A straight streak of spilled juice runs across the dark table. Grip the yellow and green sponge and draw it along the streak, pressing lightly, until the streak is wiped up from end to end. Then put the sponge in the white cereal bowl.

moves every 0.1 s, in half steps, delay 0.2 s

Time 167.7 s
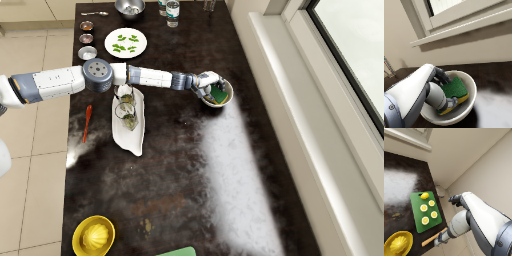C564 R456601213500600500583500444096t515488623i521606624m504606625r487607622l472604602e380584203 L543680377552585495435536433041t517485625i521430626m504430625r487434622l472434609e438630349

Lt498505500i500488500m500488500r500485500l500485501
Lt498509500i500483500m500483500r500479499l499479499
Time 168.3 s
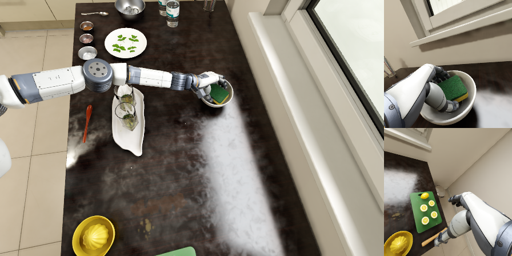C564 R456601213500600500583500444096t515488623i521606624m504606625r487607622l472604602e380584203 L543680377552585495435536433069t515495625i521411626m504411626r487411622l472411609e438630349

L500498500t500499500i500501500r500501500
L498490501
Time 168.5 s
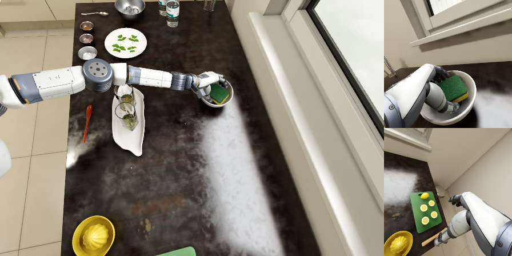C564 R456600213500600500583500444096t515488623i521606624m504606625r487607622l472604602e380584203 L543680377552585495435536433072t515497624i521409626m504410625r487410622l473411609e438630349

L494476500
L487452501
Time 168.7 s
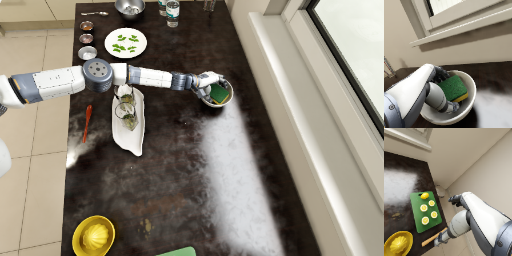C564 R456601213500600500583500444096t515488623i521606624m504606625r487607622l472604602e380584203 L543680377552585496435536433071t515496624i521411626m504411626r487410622l473408608e438630349

L482432499
L473418493
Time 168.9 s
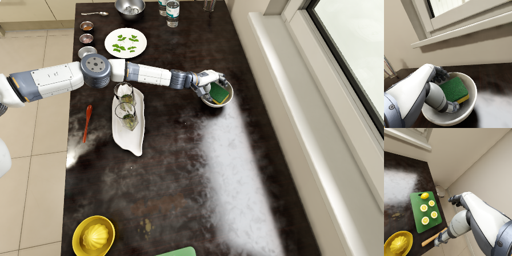C564 R456601213500600500583500444096t515488623i521606624m504606625r487607622l472604602e380584203 L542676377552585496435536433070t515496624i521411625m504411626r487410622l473408608e437629352

L467414485
L463420476
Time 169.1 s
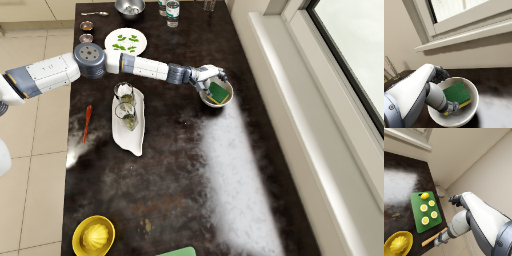C564 R456600213500600500583500444096t515488623i521606624m504606625r487607622l472604602e380584203 L540668377552585496435536433070t515496624i521411625m504411626r487410622l473408608e433624358

L467436470
L476456475
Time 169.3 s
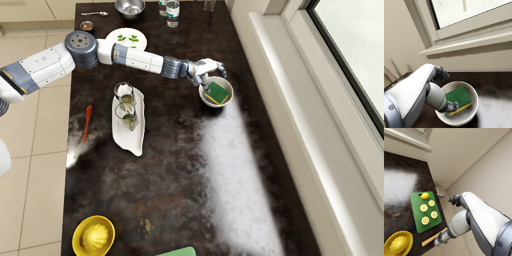C564 R456601213500600500583500444096t515488623i521606624m504606625r487607622l472604602e380584203 L536658375552585496436536432070t515496624i521411625m504411626r487410622l473408608e429620363

L485474486
L494490492
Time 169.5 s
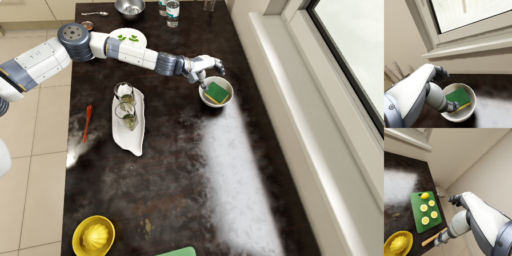C564 R456601213500600500583500444096t515488623i521606624m504606625r487607622l472604602e380584203 L533652372552585496436536432070t515496624i521411625m504411626r487410622l473408608e425617367

hold
hold
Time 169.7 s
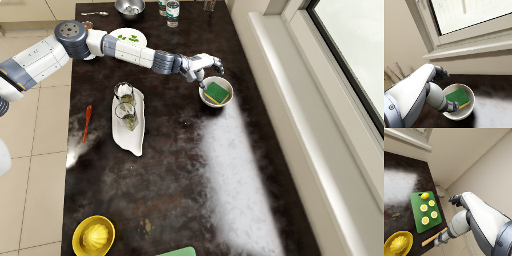C564 R456601213500600500583500444096t515488623i521606624m504606625r487607622l472604602e380584203 L531650371552585496436536432070t515496624i521411625m504411626r487410622l473408608e423615368

hold
hold
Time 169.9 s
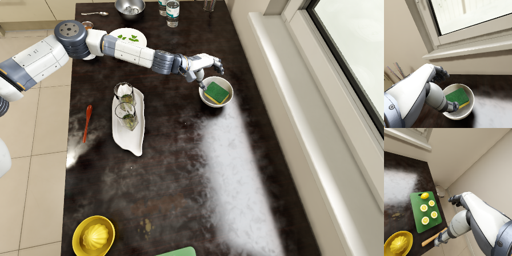C564 R456601213500600500583500444096t515488623i521606624m504606625r487607622l472604602e380584203 L531650370552585495435536432070t515496624i521411625m504411626r487410622l473408608e423615368

hold
hold
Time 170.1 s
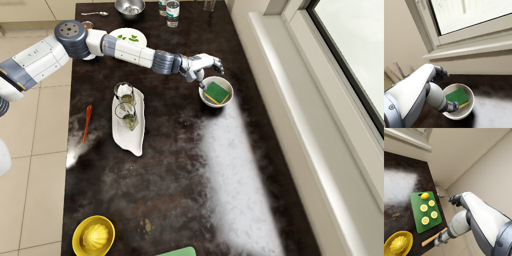C564 R456600213500600500583500444096t515488623i521606624m504606625r487607622l472604602e380584203 L531650370552585495435536432070t515496624i521411625m504411626r487410622l473408608e423615368

hold
hold
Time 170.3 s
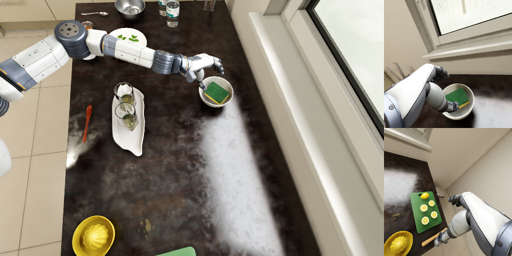C564 R456601213500600500583500444096t515488623i521606624m504606625r487607622l472604602e380584203 L532650370552585495435536433070t515496624i521411625m504411626r487410622l473408608e423615368

hold
hold
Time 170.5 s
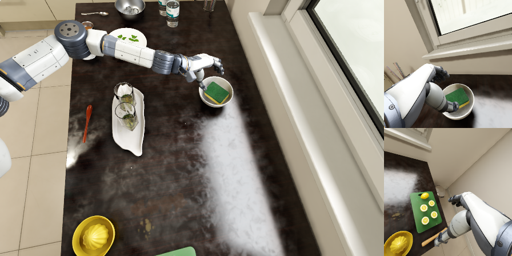C564 R456601213500600500583500444096t515488623i521606624m504606625r487607622l472604602e380584203 L532650370552585495435536433070t515496624i521411625m504411626r487410622l473408608e423615368

hold
hold
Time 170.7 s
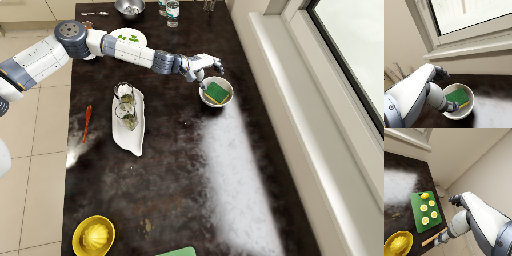C564 R456601213500600500583500444096t515488623i521606624m504606625r487607622l472604602e380584203 L532650370552585495435536433070t515496624i521411625m504411626r487410622l473408608e423615368

hold
hold
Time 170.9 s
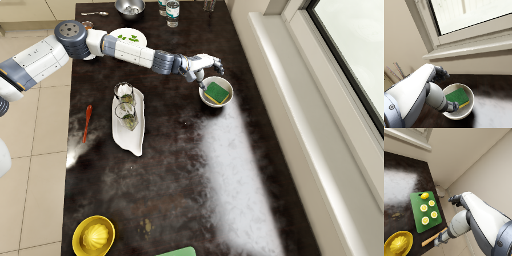C564 R456601213500600500583500444096t515488623i521606624m504606625r487607622l472604602e380584203 L532650370552585495435535433070t515496624i521411625m504411626r487410622l473408608e423615368

hold
hold
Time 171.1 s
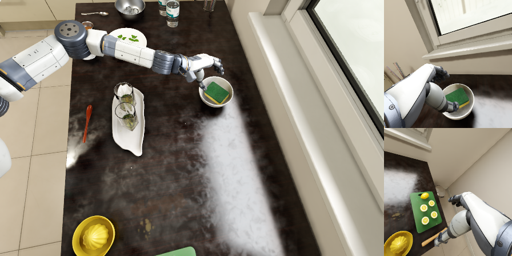C564 R456601213500600500583500444096t515488623i521606624m504606625r487607622l472604602e380584203 L532650370552585495435536433070t515496624i521411625m504411626r487410622l473408608e423615368

hold
hold
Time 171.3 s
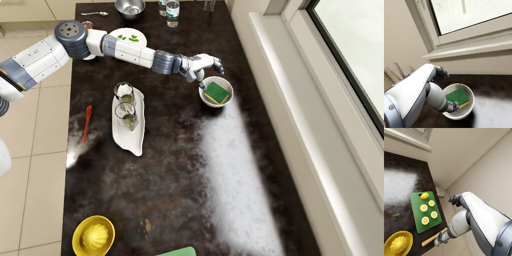C564 R456601213500600500583500444096t515488623i521606624m504606625r487607622l472604602e380584203 L532650370552585495435535433070t515496624i521411625m504411626r487410622l473408608e423615368

done
